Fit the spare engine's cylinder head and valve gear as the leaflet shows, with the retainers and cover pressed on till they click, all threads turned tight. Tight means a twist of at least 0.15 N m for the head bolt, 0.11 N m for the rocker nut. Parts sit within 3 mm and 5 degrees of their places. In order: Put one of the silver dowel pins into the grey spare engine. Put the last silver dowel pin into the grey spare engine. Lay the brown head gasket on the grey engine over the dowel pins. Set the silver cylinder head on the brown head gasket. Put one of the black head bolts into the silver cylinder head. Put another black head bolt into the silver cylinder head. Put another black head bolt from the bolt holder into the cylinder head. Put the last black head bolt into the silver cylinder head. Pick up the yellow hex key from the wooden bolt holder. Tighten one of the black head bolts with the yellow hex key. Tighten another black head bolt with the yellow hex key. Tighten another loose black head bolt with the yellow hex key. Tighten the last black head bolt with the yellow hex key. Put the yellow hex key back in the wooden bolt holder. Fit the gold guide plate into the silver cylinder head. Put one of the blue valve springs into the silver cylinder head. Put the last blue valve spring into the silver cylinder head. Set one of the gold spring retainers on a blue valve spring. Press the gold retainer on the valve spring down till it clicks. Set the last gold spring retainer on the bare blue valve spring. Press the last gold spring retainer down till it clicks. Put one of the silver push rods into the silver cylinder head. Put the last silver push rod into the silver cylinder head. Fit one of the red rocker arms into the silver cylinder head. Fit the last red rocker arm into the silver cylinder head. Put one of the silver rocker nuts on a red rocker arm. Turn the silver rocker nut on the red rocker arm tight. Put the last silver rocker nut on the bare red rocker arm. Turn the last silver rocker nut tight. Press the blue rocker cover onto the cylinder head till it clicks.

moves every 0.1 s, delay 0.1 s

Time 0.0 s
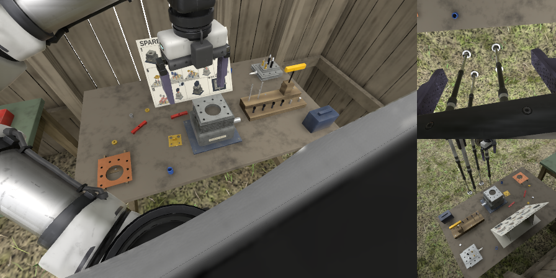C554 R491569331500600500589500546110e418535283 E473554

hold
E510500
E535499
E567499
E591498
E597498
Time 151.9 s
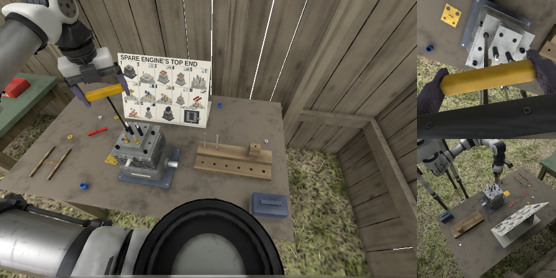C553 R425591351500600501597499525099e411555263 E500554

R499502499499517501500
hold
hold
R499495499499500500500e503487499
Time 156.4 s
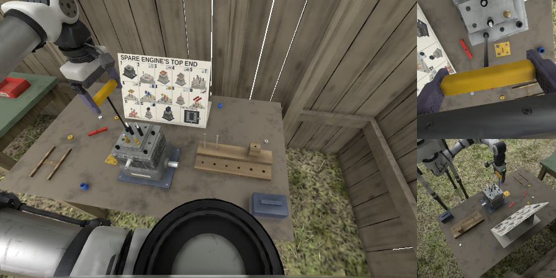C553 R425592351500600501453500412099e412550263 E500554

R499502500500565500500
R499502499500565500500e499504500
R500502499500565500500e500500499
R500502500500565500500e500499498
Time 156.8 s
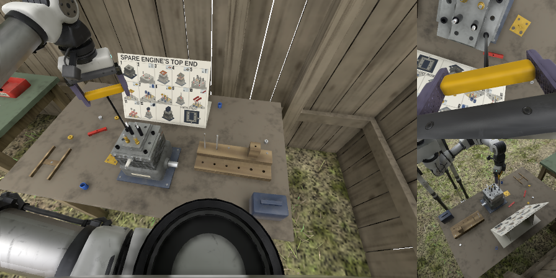C553 R425591351500600501402500480099e412551263 E500554

R500502499500565500500
R500502500500565500500e500500500
R500502499500565500500e501497500
R499502499500565501500
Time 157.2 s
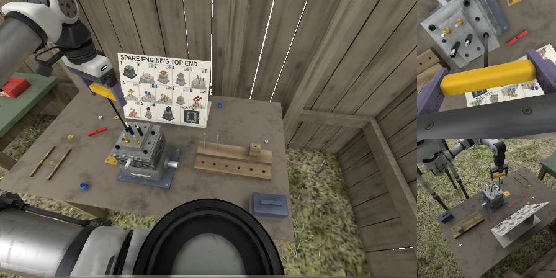C553 R425591351500600501423499564099e412551263 E500554

R500502499500565501500e500499500
R499502500499565501500e500499500
R499502500499565501500
R499502500499565501500e500501501
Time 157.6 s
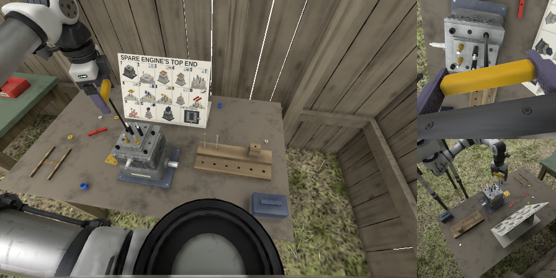C553 R425592351500600501501499600099e412552263 E500554

R499502499500565501500e501497500
R499502499500565501500
R499502499500565501500e501497501
R499502500500564501500
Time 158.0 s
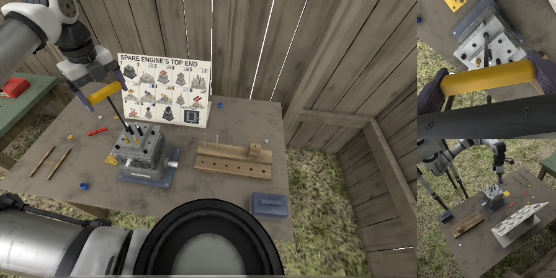C553 R425591351500600501579499562099e412552263 E500554

R499502499500560501500e499503499
R499502500500540501500
hold
hold
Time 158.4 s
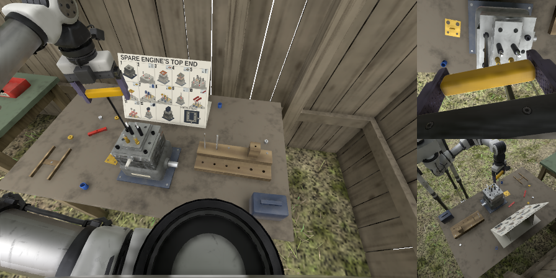C553 R425592351501600501600499509099e411553263 E500554

R499502500500500501500
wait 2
R499494500
R499488500500495501500
R499488500499475501500
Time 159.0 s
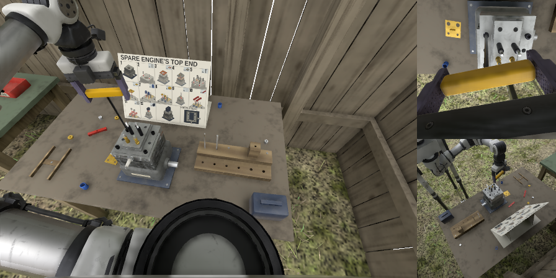C553 R425590351501600501600499509099e412552263 E500554

R500494500499452500500
R501499500500439499500
R500500500500436500500
R500500499500436500500e506481495
